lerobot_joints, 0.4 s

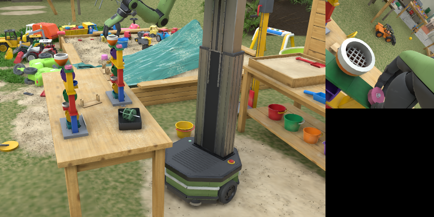R joints 4 23 119 -92 23, 462 -318 331, -7 -16 -98, 93 -37 -1, 20, tips 12 27 124, 20 65 125, 4 60 123, -13 60 122. Torso joints 895. Base. Camera 1551 1248 776, -62 -66 -42, -73 68 1
{"j1.pos": 3.7, "j2.pos": 23.2, "j3.pos": 118.9, "j4.pos": -92.3, "j5.pos": 23.4, "grip.pos": 21, "thumb_x.pos": 12.3, "thumb_y.pos": 27.3, "thumb_z.pos": 123.6, "index_x.pos": 20.0, "index_y.pos": 64.8, "index_z.pos": 124.9, "middle_x.pos": 4.2, "middle_y.pos": 60.2, "middle_z.pos": 123.4, "ring_x.pos": -12.7, "ring_y.pos": 59.8, "ring_z.pos": 121.6, "t1.pos": 894.5, "forward.pos": 0.0, "left.pos": 0.0, "turn_left.pos": 0.0}

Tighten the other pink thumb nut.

{"j1.pos": 4.1, "j2.pos": 23.7, "j3.pos": 118.6, "j4.pos": -94.2, "j5.pos": 39.7, "grip.pos": 5, "thumb_x.pos": 19.0, "thumb_y.pos": 55.0, "thumb_z.pos": 113.4, "index_x.pos": 19.9, "index_y.pos": 46.4, "index_z.pos": 118.5, "middle_x.pos": 4.6, "middle_y.pos": 56.3, "middle_z.pos": 121.6, "ring_x.pos": -12.7, "ring_y.pos": 60.5, "ring_z.pos": 121.6, "t1.pos": 894.6, "forward.pos": 0.0, "left.pos": 0.0, "turn_left.pos": 0.0}
